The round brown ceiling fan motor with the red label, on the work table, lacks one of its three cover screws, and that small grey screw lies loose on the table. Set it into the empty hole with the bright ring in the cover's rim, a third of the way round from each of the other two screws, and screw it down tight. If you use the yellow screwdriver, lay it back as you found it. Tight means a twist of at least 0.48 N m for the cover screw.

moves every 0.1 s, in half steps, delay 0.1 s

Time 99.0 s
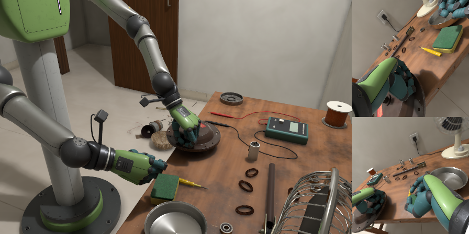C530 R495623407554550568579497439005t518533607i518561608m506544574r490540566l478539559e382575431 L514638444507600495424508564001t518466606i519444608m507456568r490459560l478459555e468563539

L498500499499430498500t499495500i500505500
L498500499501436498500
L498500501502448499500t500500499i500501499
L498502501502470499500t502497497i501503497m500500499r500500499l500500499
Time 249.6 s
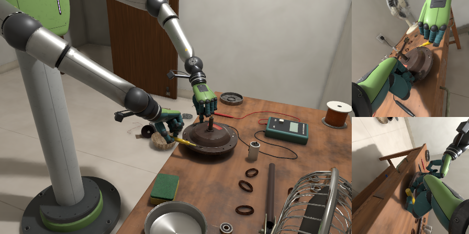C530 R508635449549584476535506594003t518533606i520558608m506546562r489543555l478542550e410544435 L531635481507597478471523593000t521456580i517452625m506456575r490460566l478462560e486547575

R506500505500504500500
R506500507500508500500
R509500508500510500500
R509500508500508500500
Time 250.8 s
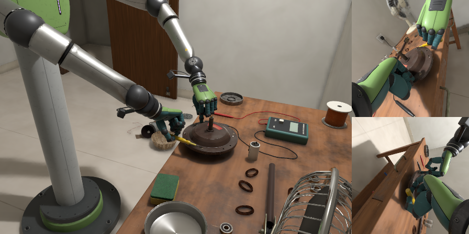C530 R509635452546584471545506589003t519533606i520558608m506546562r489543555l478542550e412541437 L531635481507597478471523593000t521456580i517452625m506456575r490460566l478462560e486547575

hold
hold
hold
R506500505500504500500 Li501503499
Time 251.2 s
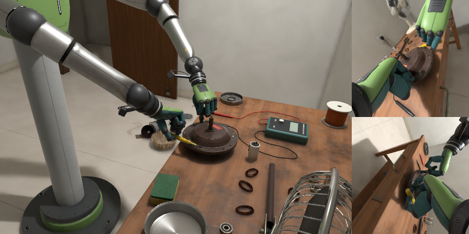C530 R509635452545584469548506588003t519533606i520558608m506546562r489543555l478542550e412541437 L531635481507597478471523593000t521456580i517452625m506456575r490460566l478462560e486547575

R509500508500508500500
R509500508500508500500
R509500508500508500500
R506500505
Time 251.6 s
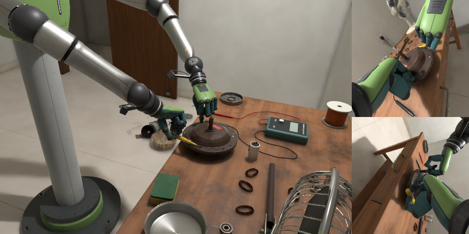C530 R510635453544584467552506585003t519533606i520558608m506546562r489543555l478542550e413539438 L531635481507597478471523593000t521456580i518452625m506456575r490460566l478462560e486547575

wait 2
Li500503499
hold
R508498506501506502500
R511498509501510502500
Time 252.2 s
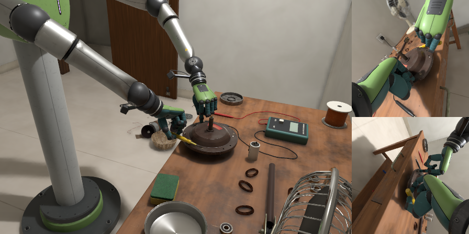C530 R510635453543584466553506584003t518533606i520558608m506546562r489543555l478542550e414539439 L531635481507597478471523593000t521456580i517452624m506456575r490460566l478462560e486547575

R510500507500508500500 Li500502499
Rt501511495i501489493
Rt501506497i500493495
hold
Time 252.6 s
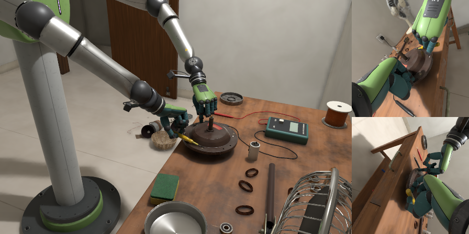C530 R511635454541584464558506582003t517533607i519558608m506546562r489543555l478542550e416538442 L531635481507597478471523593000t521456580i517454624m506456575r490460566l478462560e486547575

hold
Li499500500
Li499499500
hold
Li499498500
Li499499500
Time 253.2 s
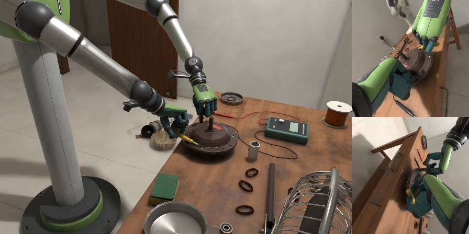C530 R511635454541584464557507582003t517533606i518558608m506546562r489543555l478542550e416538442 L531635481507597478471523593000t521456580i517454624m506456575r490460566l478462560e486547575

Li499498500
Li499498500
Li499497500
Li499497500
R494492495502494501500 Li499496501
R491486490504488501500
R489486482507484502500t501507497 Li498495501
R486492481509482504500t500506497 Li498494501
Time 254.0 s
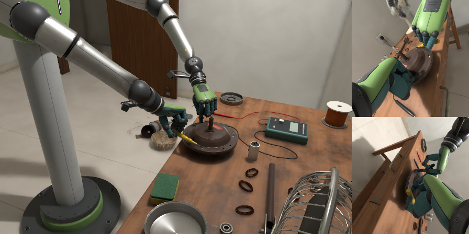C530 R510633453543585469552505585003t518533606i518558608m506546562r489543555l478542550e414537439 L531635481507597478471523593000t521456580i517454624m506456575r490460566l478462560e487547575

R483498478509480502500 Li498494501
R484500480509480502500 Li498493501
R490500486 Li498493501
R497500497 Li498492502
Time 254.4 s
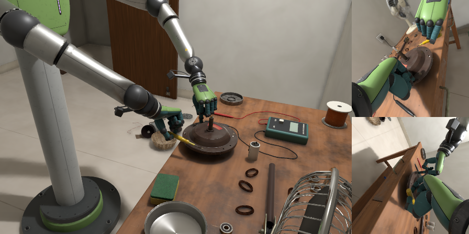C530 R507632449545587480540500592003t518533606i518558608m506546562r489543555l478542550e409541434 L531635482507597478471523593000t521456580i517453624m506456575r490460566l478462560e487547575

R501500502502500499500 Li498491502
Li497490502
L498506501i497489502
hold
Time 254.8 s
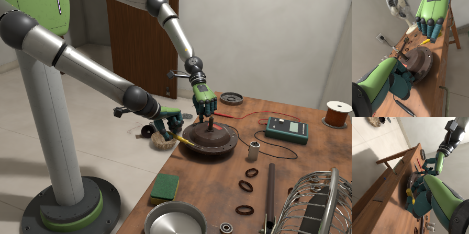C530 R507632449545587481540499592003t518533606i518558608m506546562r489543555l478542550e409542433 L531635482507597478472523593000t521456580i517450625m506456575r490460566l478462560e487547575

Li497490502
Li498492501
hold
R506500505
R509500510 Li498494501
hold
